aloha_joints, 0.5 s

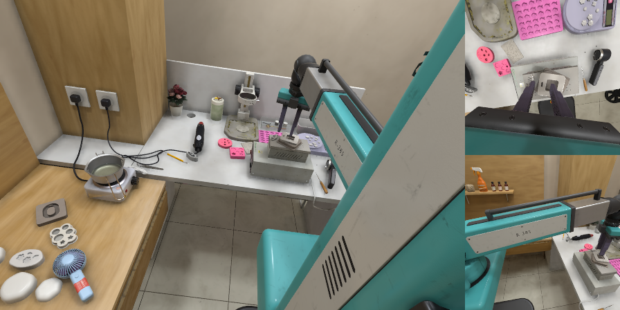R joints -8 96 131 0 -96 26, 692 90 204, 0 0 -100, -31 -95 0, 40. Torso joints 642. Camera -175 319 702, 79 -2 -61, 7 -99 12
[-0.142, 1.679, 0.131, -0.005, -1.675, 0.457, 0.31, 0.642]

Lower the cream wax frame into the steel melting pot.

[-0.140, 1.646, 0.129, -0.005, -1.641, 0.456, 0.31, 0.642]
